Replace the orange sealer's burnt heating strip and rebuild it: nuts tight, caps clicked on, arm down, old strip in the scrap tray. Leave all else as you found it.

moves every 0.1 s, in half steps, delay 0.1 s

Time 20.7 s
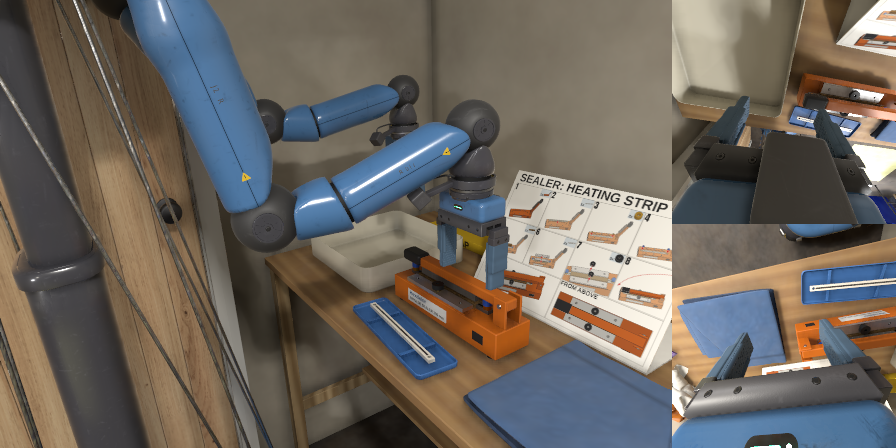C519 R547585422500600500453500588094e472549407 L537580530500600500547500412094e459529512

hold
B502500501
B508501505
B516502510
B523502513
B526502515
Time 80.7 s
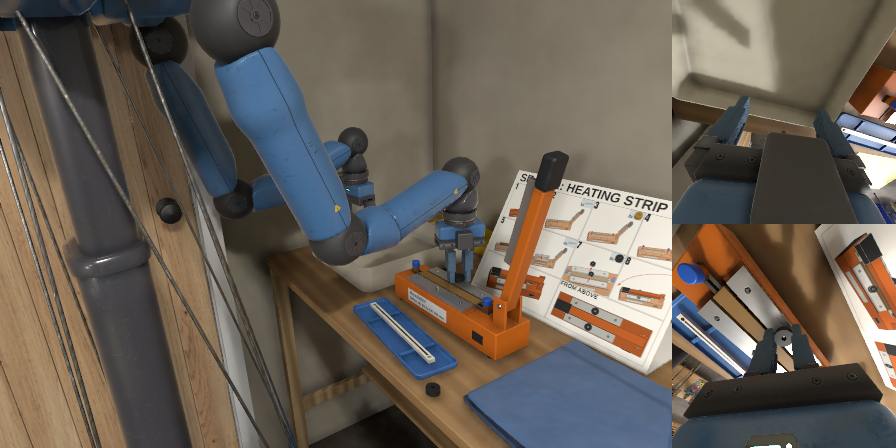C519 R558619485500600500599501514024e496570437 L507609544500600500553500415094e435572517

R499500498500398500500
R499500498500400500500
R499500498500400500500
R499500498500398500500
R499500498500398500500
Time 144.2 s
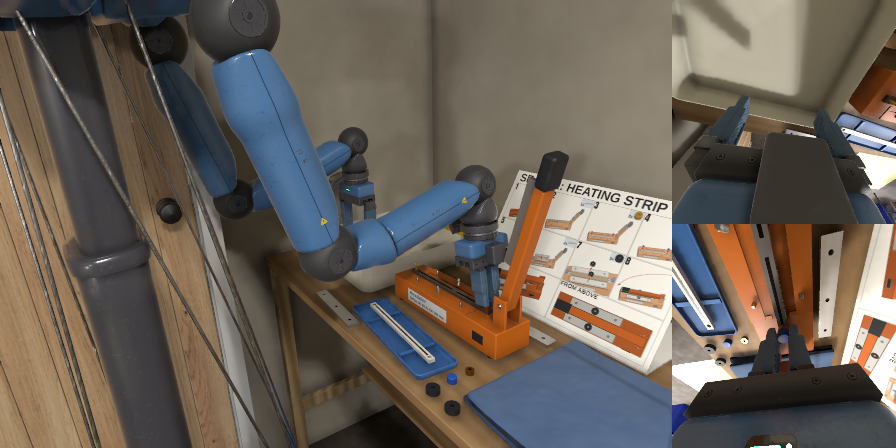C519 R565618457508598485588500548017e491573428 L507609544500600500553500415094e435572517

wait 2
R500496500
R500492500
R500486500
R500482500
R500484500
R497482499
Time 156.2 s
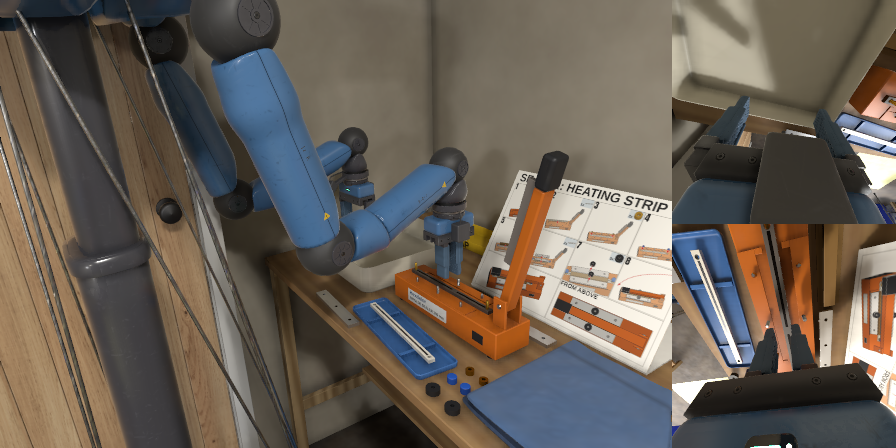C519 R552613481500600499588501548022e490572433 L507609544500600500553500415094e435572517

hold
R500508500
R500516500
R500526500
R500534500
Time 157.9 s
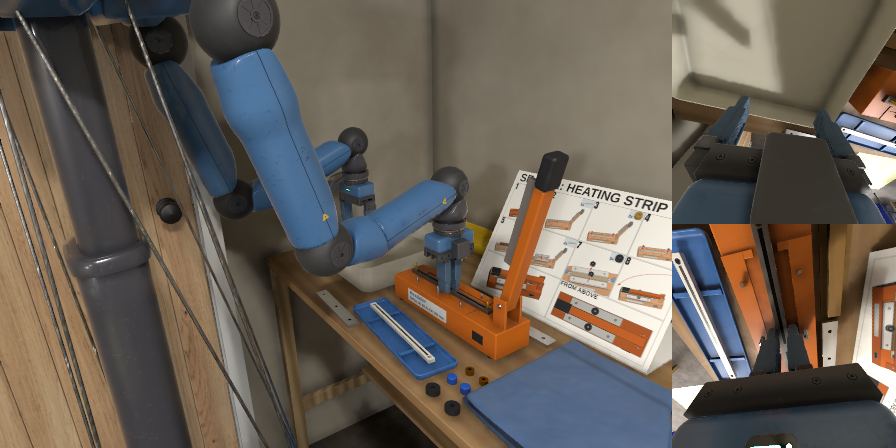C519 R552623481500600500588500548015e490572432 L507609544500600500553500415094e435572517

R500500500500500500495
hold
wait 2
R500494500
R500488500
R500482500
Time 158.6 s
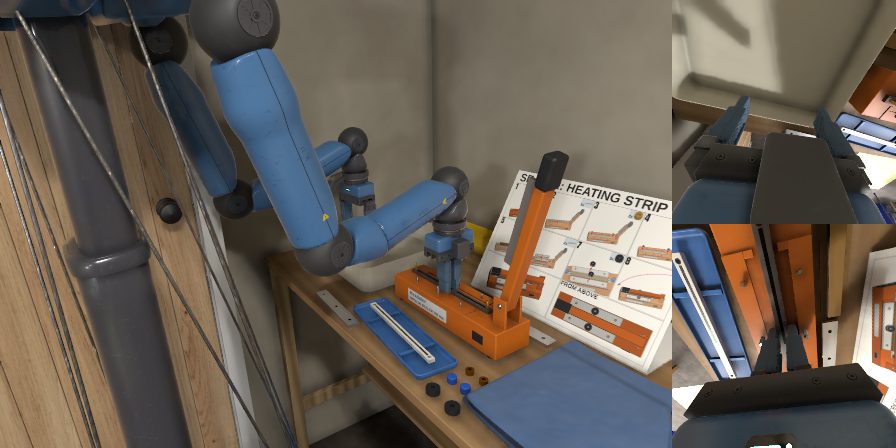C519 R552623481500600500588500548013e490572432 L507609544500600500553500415094e435572517

R499478498
R500474500
R500472500
R501476502
R504480509501504497500
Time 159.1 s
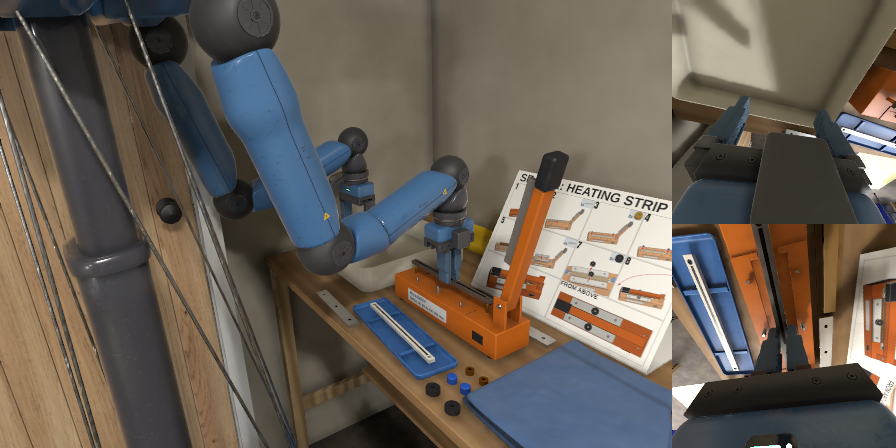C519 R552616481500600500588500548013e490572433 L507609544500600500553500415094e435572517

R515478526503514490500
R528476542504524483500
R540478559505534476500
R544484566508538473500
R535488553508530477500
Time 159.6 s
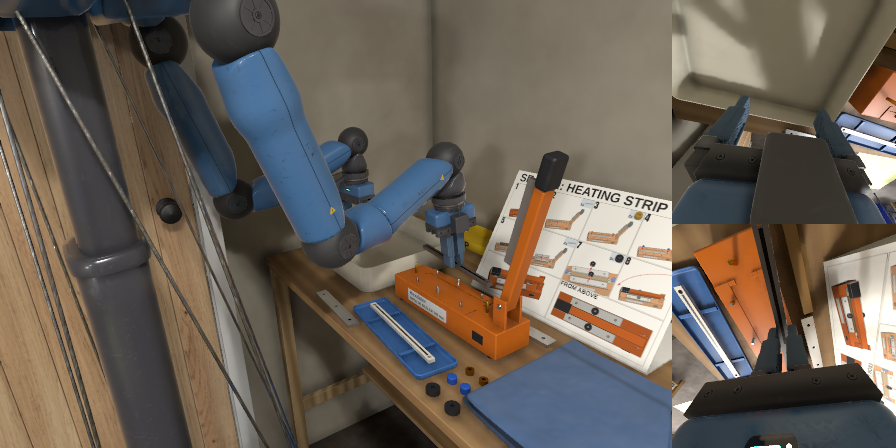C519 R558611490512599502594489532013e493570437 L507609544500600500553500415094e435572517

R522492532505518487500
R511496515501508493500
hold
hold
hold
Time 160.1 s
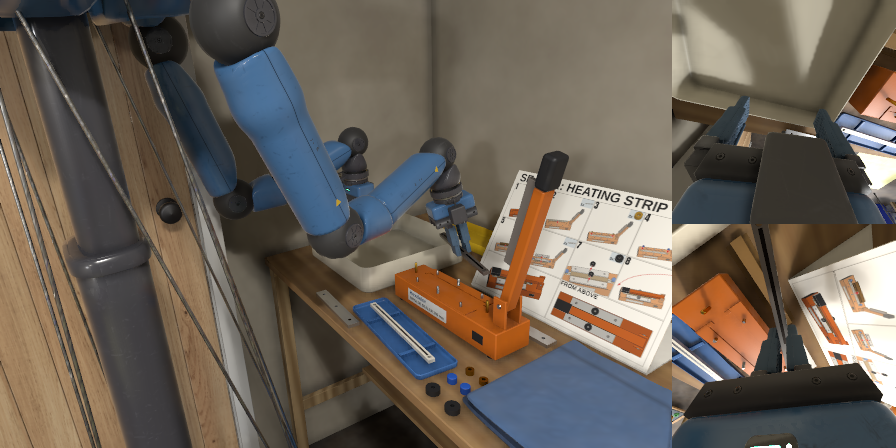C519 R563609499524597502596476516013e494569442 L507609544500600500553500415094e435572517

B501500501
B504499508
B510497520
B517494534
B524492547
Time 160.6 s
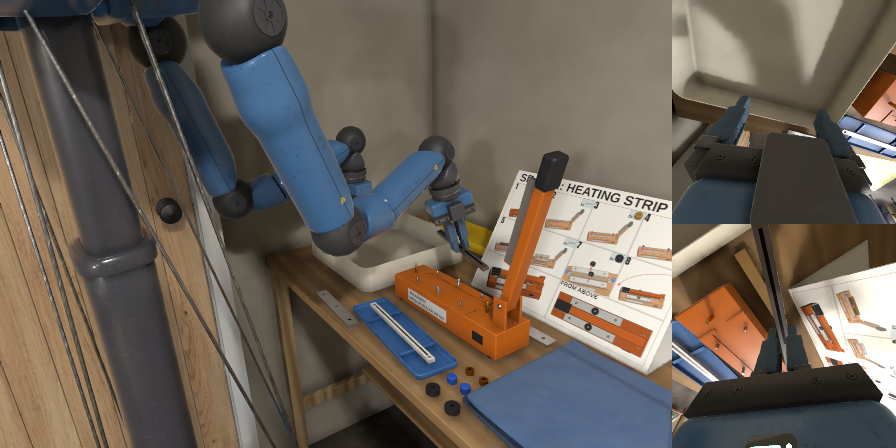C519 R564609505524597504595476520013e497569444 L505608548500600500557500418094e435572517

B528491556
B531491562
B532491565
B532491564
B529492559
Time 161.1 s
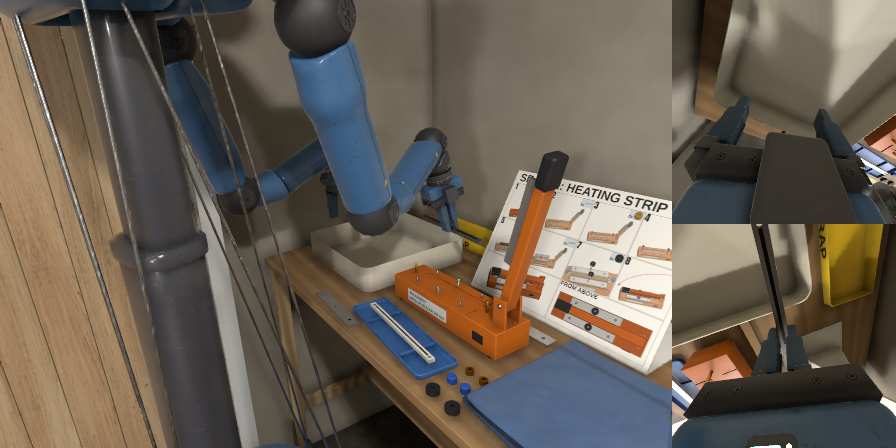C519 R565609541522597508588476541013e512569465 L499609569500600500574500433094e436572523

B525493551
B520494540
B514495527
R498496496 B506498513
hold
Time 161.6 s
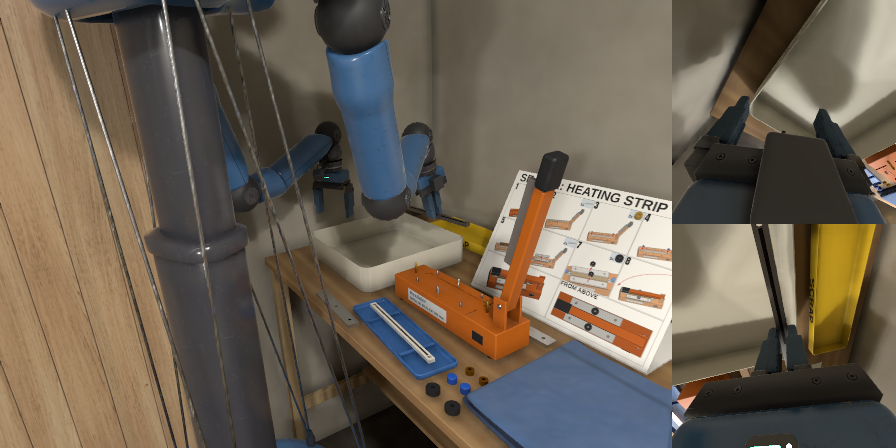C519 R561610565521597511581477554013e520569484 L491609583500600500583500445094e436572529

hold
hold
hold
hold
hold
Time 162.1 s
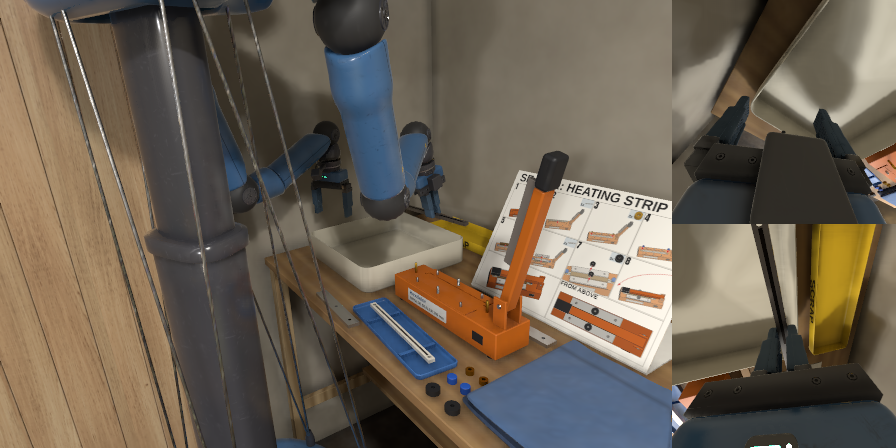C519 R560609565521597512581476554013e520569485 L490609583500600500583500445094e436572529

hold
hold
R509502505
R523510514502502499500
R543520526503506497500
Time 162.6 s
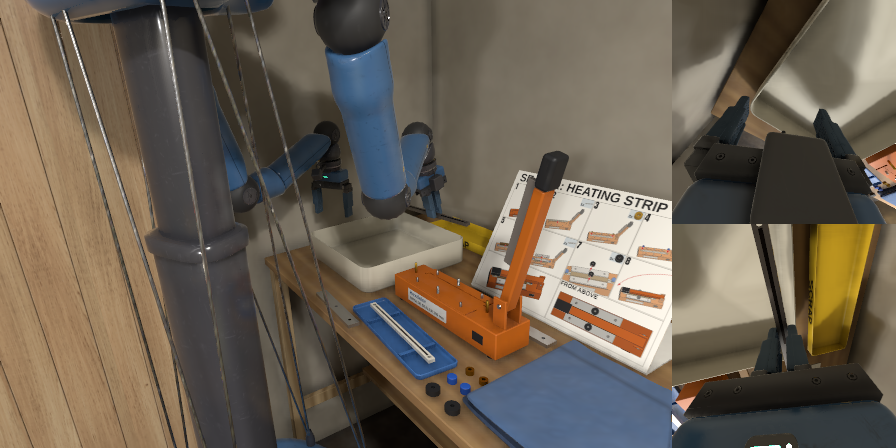C519 R562610566521597512581476554013e521568485 L490609583500600500583500445094e436572529

R559528534503508497500
R568530539503508497500
R571530542505508496500
R571530540505506496500
R563528537505506496500
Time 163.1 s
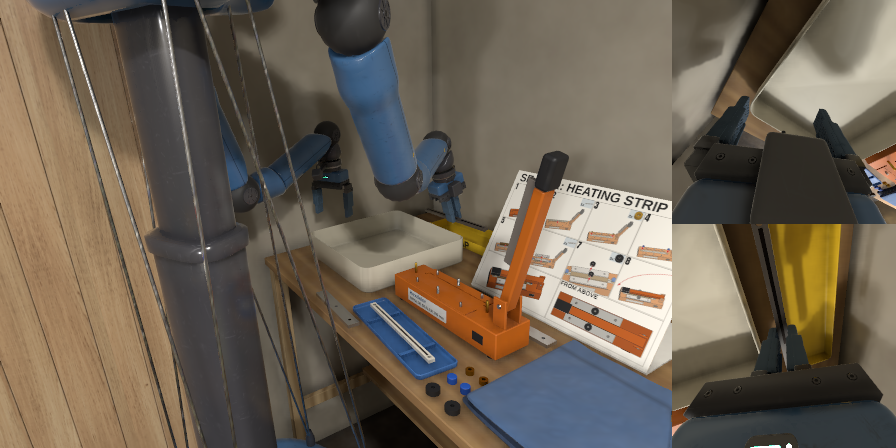C519 R579618576524596513584473547013e528562495 L490609583500600500583500445094e436572529

R548520528505506496500
R531510518
R514504507
hold
hold
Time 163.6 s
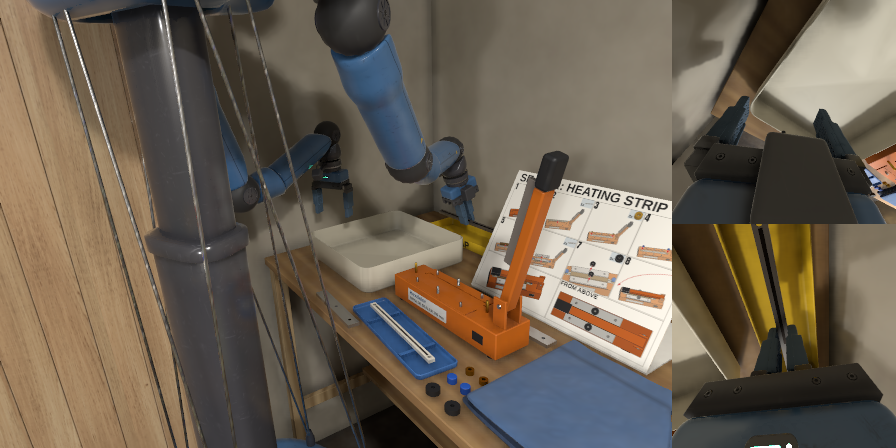C519 R588622581526595514585470544013e535555503 L490609583500600500583500445094e436572529

hold
hold
R501508502
R503520501
R503536501499498498500
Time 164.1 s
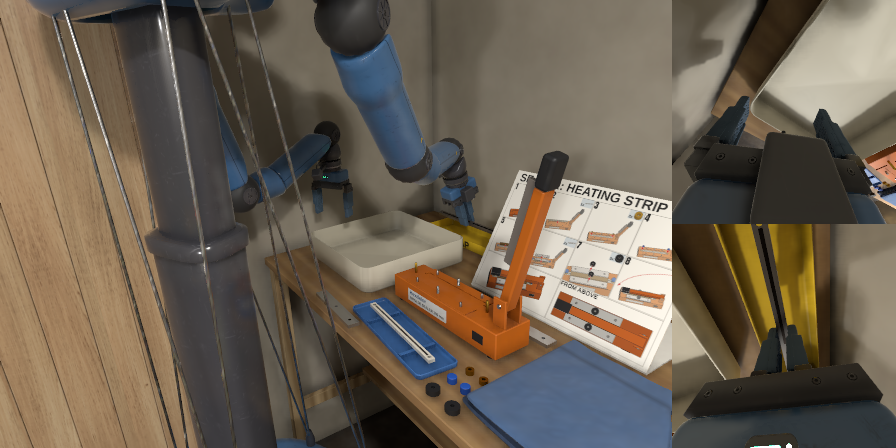C519 R588624582527595514585470544013e535555503 L490609583500600500583500445094e436572529

R503548501
R503546503502498499500
R503538501
R501524502
R500512500500498500514
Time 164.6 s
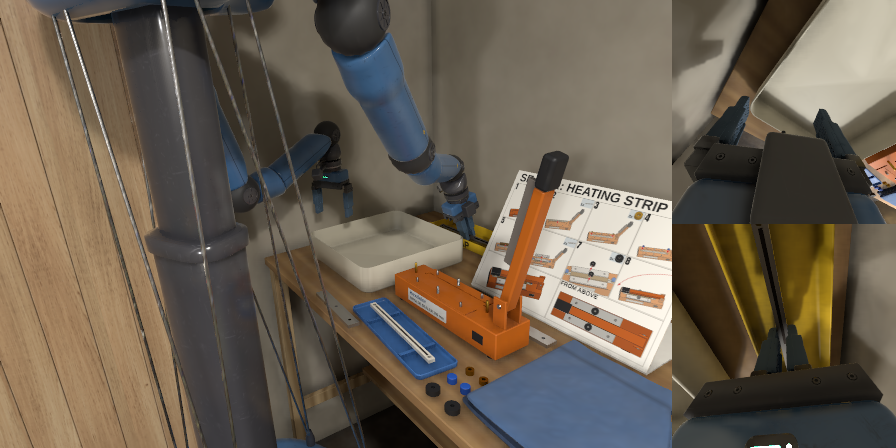C519 R589635582527595514584469545013e538551507 L490609583500600500583500445094e436572529

R500504500500498500509
R500500500
hold
hold
hold
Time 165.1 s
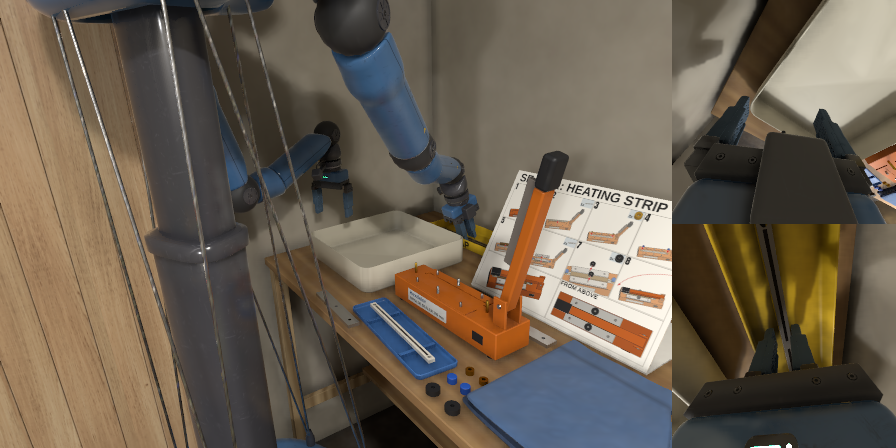C519 R589636582527595515583469546022e538550508 L490609583500600500583500445094e436572529

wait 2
R500490500
R500482500
R499474498
R499466498
R500446500
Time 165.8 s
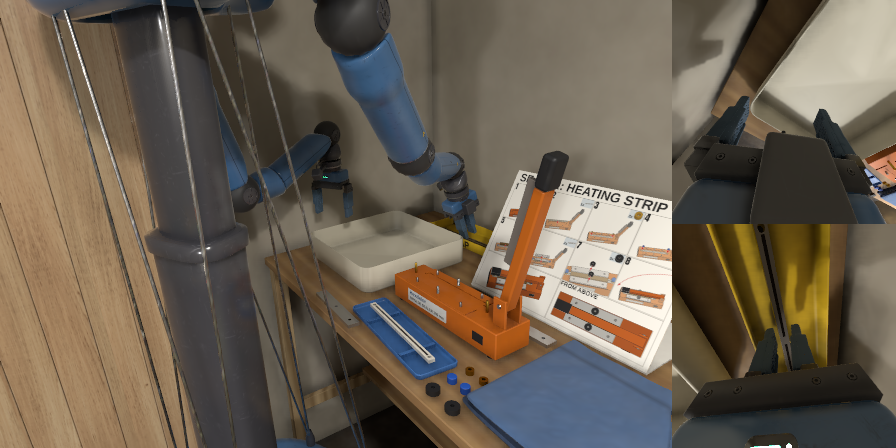C519 R589632582527595515583469546022e537552506 L490609583500600500583500445094e436572529

R498430501
R497430497498500501500
R492440490497498503518
R478458472494492507500
R459472454490484513500
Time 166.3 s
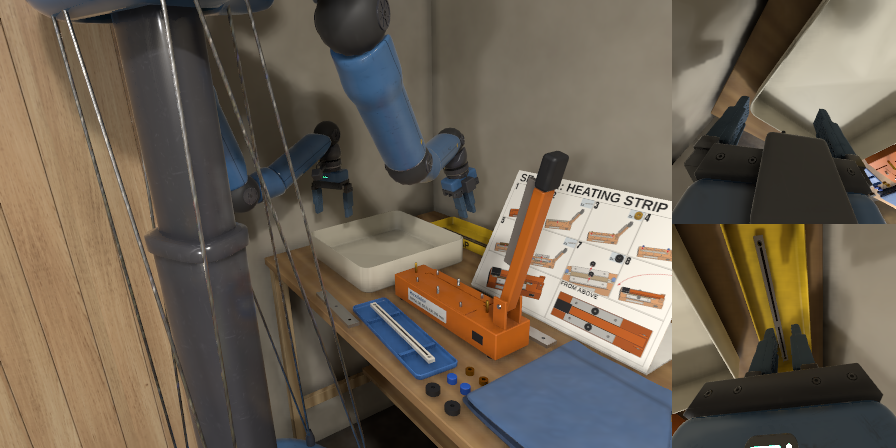C519 R587615580525596514583471547022e535556502 L490609583500600500583500445094e436572529

R443488435485478517500
R433498422484474519500
R430502419483474522500
R434502423482476520500
R450502443487480516500
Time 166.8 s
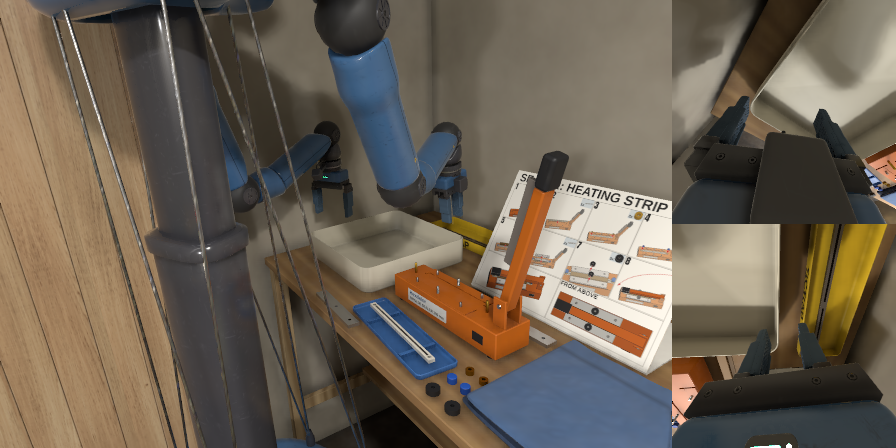C519 R571612562507600505574491567040e529564490 L490609583500600500583500445094e436572529

R468502464492488512500
R486502482496494506500
hold
hold
hold
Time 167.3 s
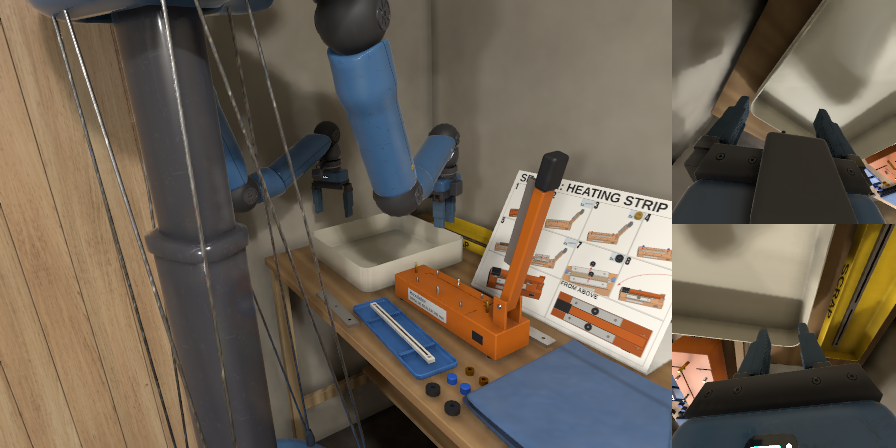C519 R565613555500600501568500573040e527567485 L490609583500600500583500445094e436572529

B500500499
B496502492
B489504477
B481507461
B475510449
R495494493 B470513440
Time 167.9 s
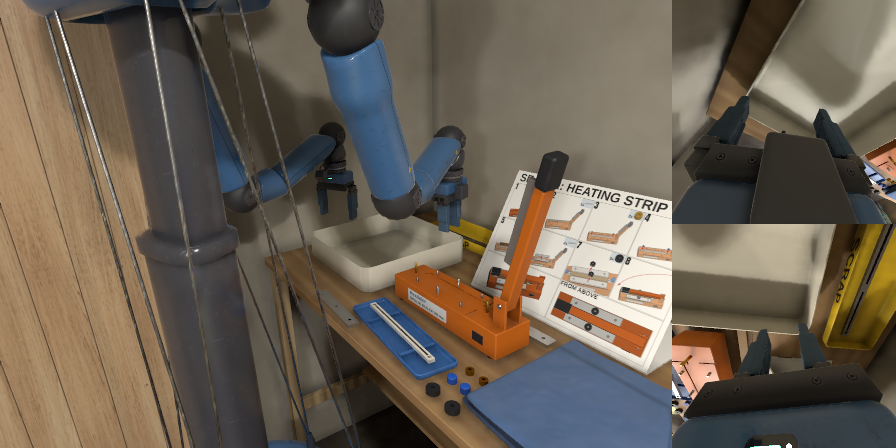C519 R568613545500600500573500568040e524567478 L495609578500600500579500439094e436572527

B468514433
B467514431
B469514434
B472512441
B477510451
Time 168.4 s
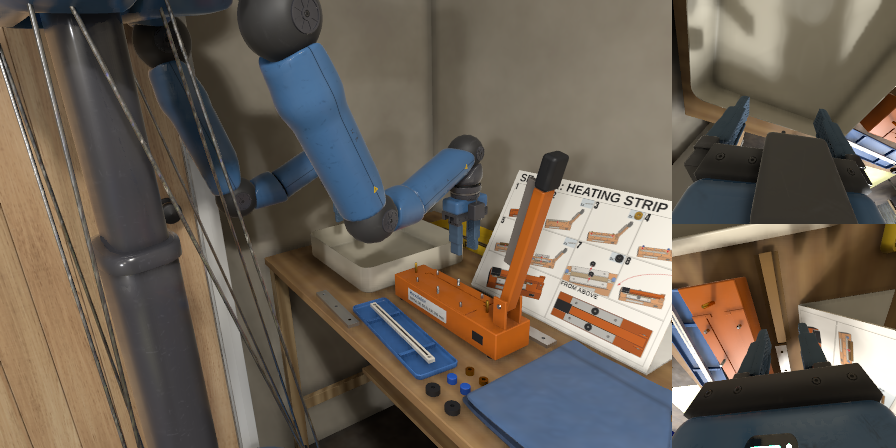C519 R566613504500600501587500549040e509567451 L504609554500600500562500422094e436572520

B484507465
B491503481
R503502503498500501500
hold
hold
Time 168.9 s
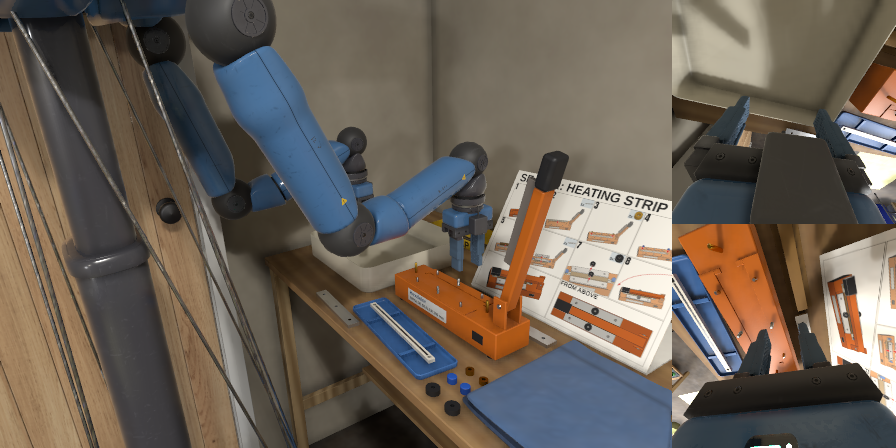C519 R563612487500600500592500539040e500567440 L506609543500600500553500415094e435572517

hold
hold
hold
hold
hold
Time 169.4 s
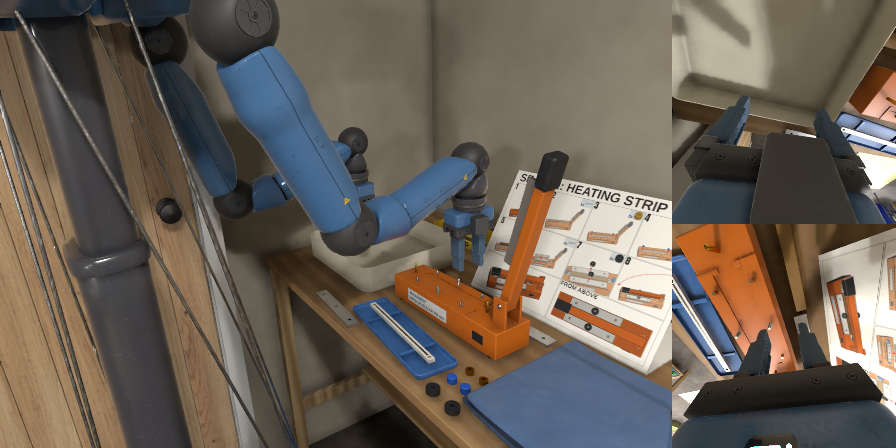C519 R563613487500600500592500539040e500567440 L507609544500600500553500415094e435572517

hold
R489500494
R471498486
R448498474
R429500464
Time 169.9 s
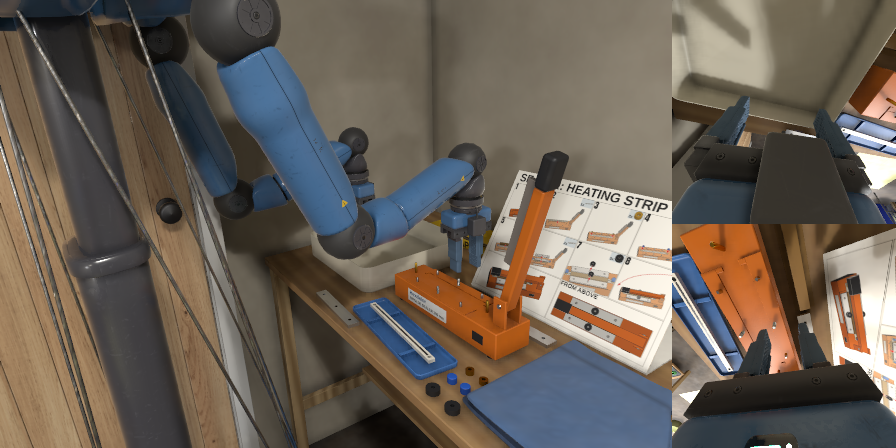C519 R561613486500600500592500539040e498569438 L507609544500600500553500415094e435572517

R421500459
R417500456
R417504456
R417510456
R421518461
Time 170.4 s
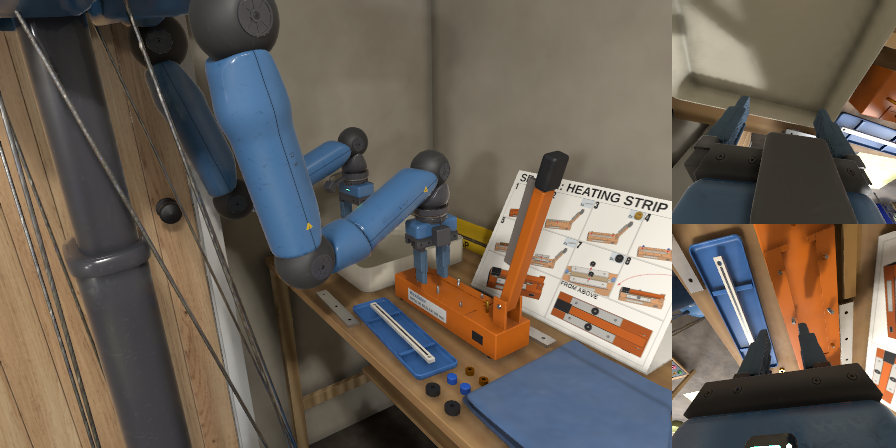C519 R540613475501600500592499539040e480575425 L507609544500600500553500415094e435572517

R429526464
R448524474
R469516482
R485508491
hold
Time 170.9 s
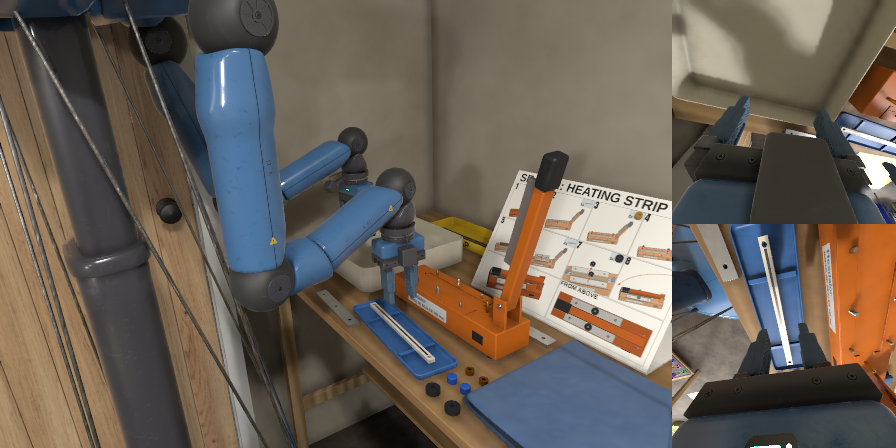C519 R523618466500600500592500539040e466576413 L507609544500600500553500415094e435572517

hold
hold
hold
R500508500500500500484
R499520498
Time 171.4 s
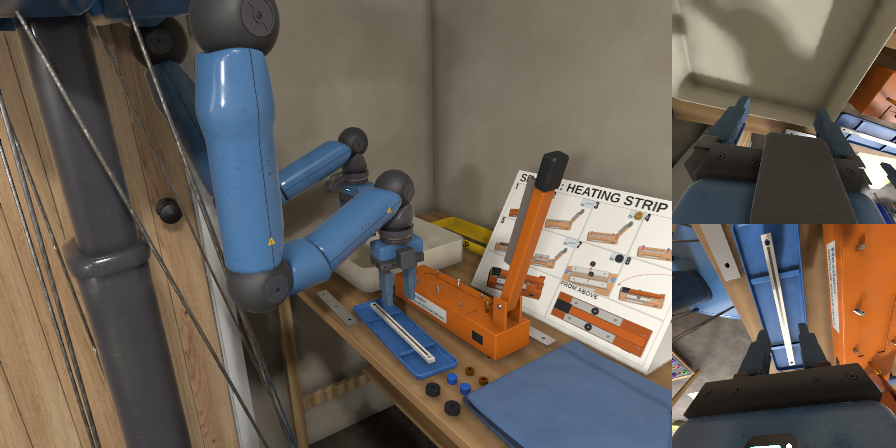C519 R523618466500600500592500539040e465576413 L507609544500600500553500415094e435572517

R498536496
R498548496
R498550496
R499544498
R499534498
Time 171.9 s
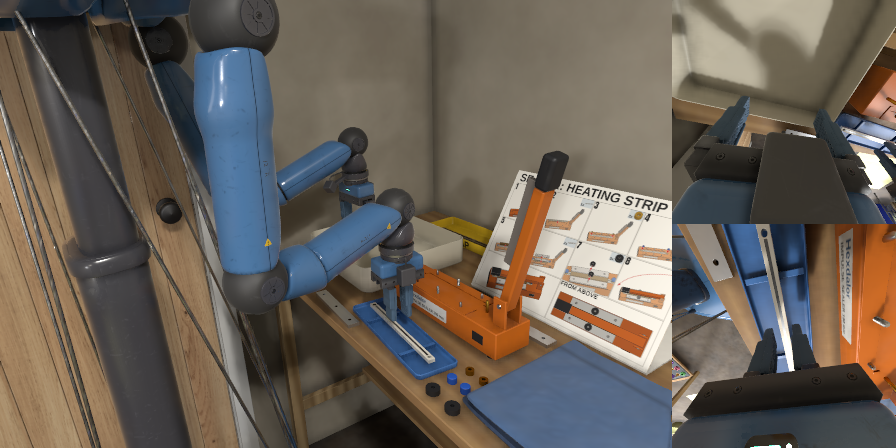C519 R523629465500600500592500539024e464576412 L507609544500600500553500415094e435572517

R499526498
R500518500
R500512500
hold
hold
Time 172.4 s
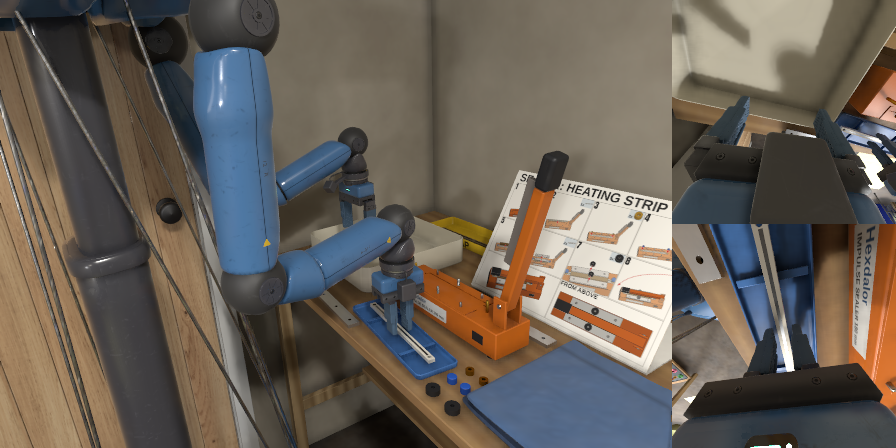C519 R523636465500600500592500539024e464576411 L507609544500600500553500415094e435572517

R500498500500500500476
hold
hold
hold
hold
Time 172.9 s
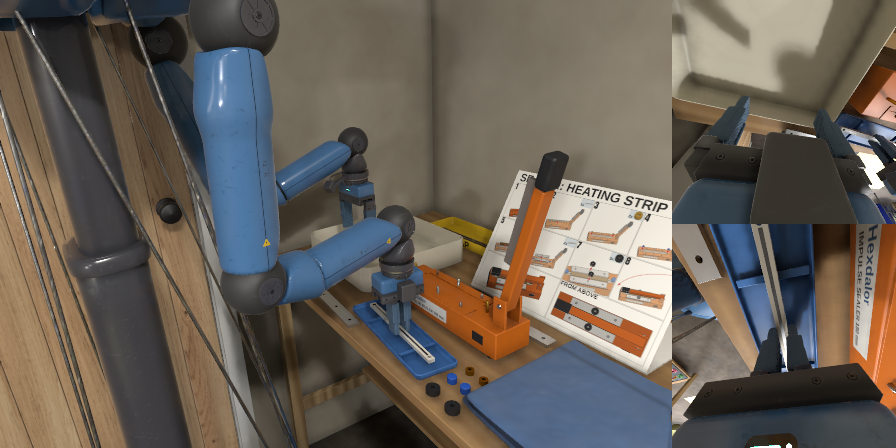C519 R523636465500600500592500539013e463576411 L507609544500600500553500415094e435572517

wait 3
R500494500
R500488500
R501482502
R503476503
R515458509500498500500
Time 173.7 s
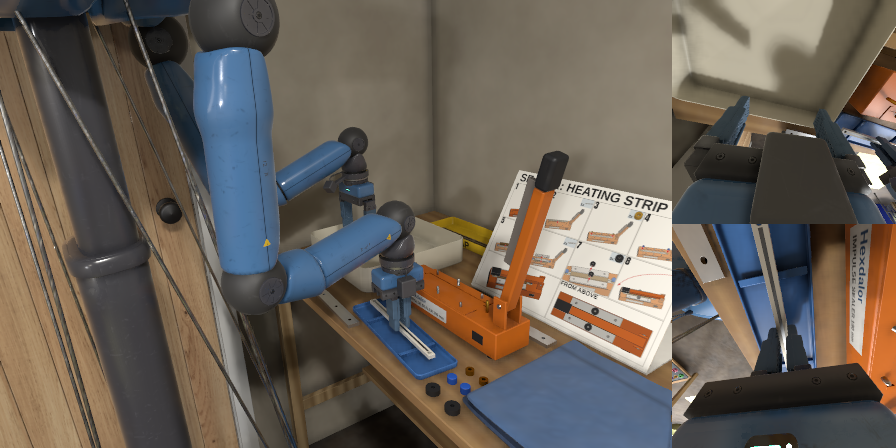C519 R523633465500600500592500539013e464576411 L507609544500600500553500415094e435572517

R528440515500496500500
R540428523500494500500
R548428528500492500500
R559442534498492501500
R568460539498494501500
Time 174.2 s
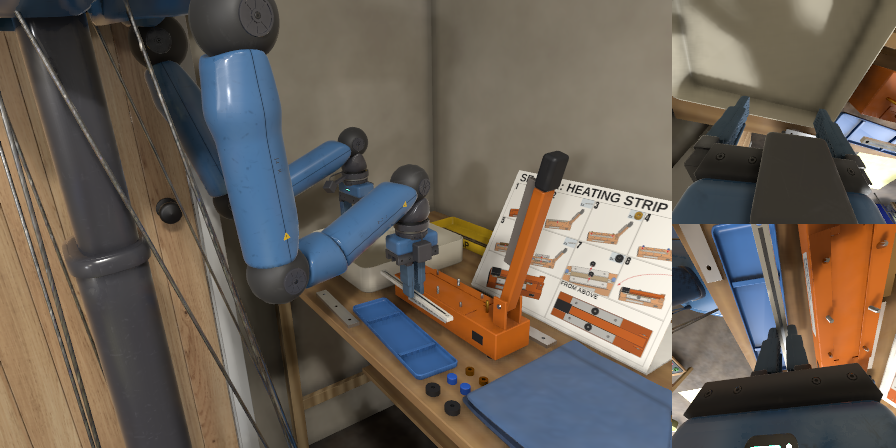C519 R533616471500600500590500543013e472576419 L507609544500600500553500415094e435572517

R576478542500494500500
R575492541502494499500
R557498533
R536498520
R516498508
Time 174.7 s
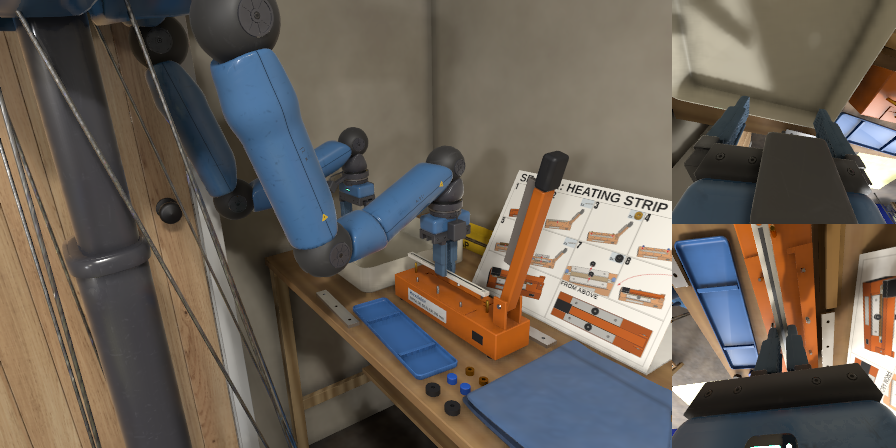C519 R551612481500600500588500547013e489572432 L507609544500600500553500415094e435572517

hold
R498498501500498500500
hold
hold
hold
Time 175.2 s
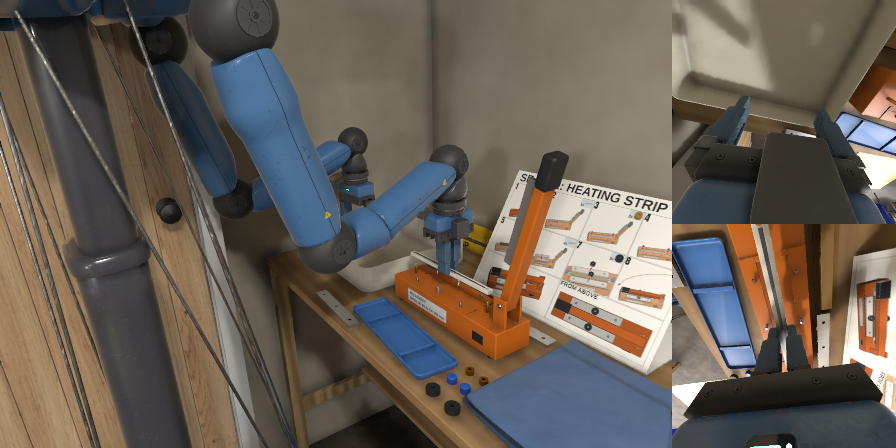C519 R552612482500600500588500548013e491572434 L507609544500600500553500415094e435572517

R500504500
R500510500
R500516500
R499518498
R499516498
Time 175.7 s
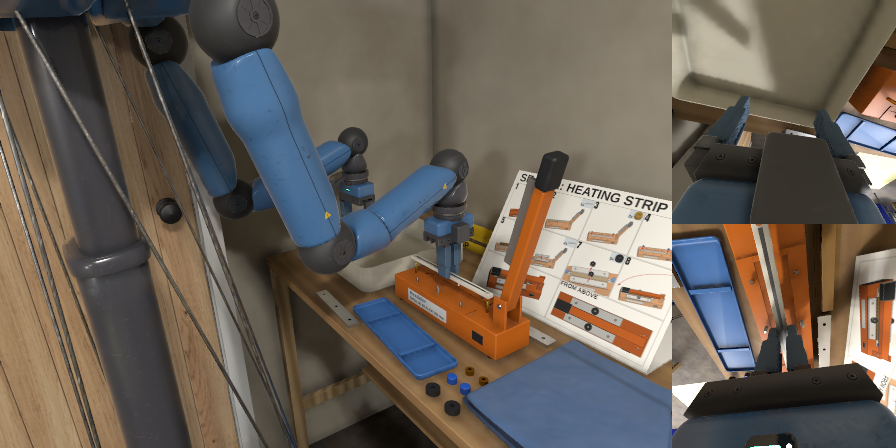C519 R552615482500600500588500548013e491572433 L507609544500600500553500415094e435572517

R500514500
R500510500
hold
hold
R500500500
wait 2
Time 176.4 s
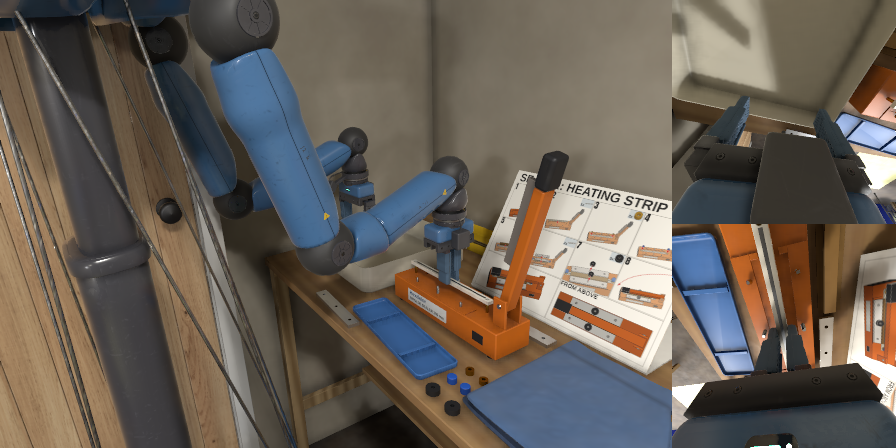C519 R552618482500600500588500548013e490572433 L507609544500600500553500415094e435572517

R500502500
R500504500
R500510500
R498516501
R498518501
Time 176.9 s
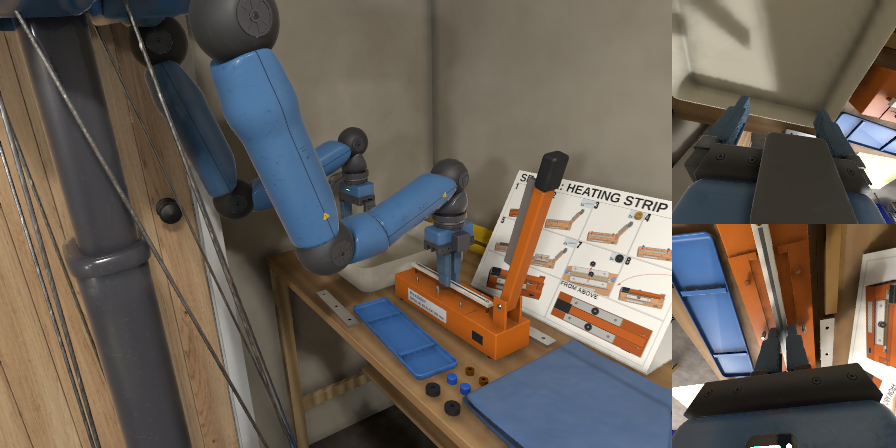C519 R552619482500600500588500548013e490572433 L507609544500600500553500415094e435572517

R500516500
R500512500
R500506500
R500502500
hold
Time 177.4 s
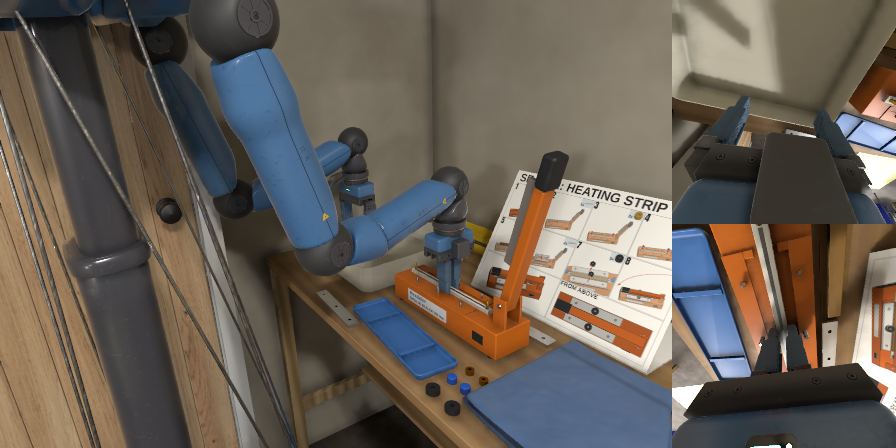C519 R552623482500600500588500548013e490572433 L507609544500600500553500415094e435572517

hold
R500500500500500500515
R500500500500500500509
hold
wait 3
R500496500
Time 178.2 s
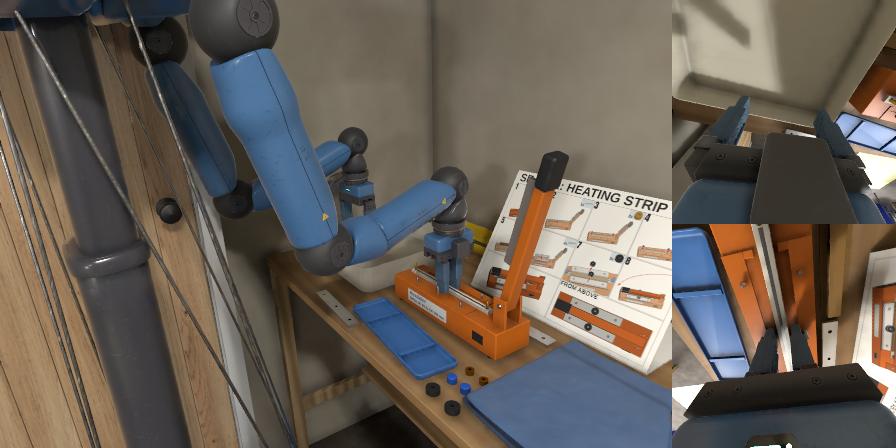C519 R552623482500600500588500548022e490572433 L507609544500600500553500415094e435572517

R500488500
R500482500
R500480500
R498474496
R496464491
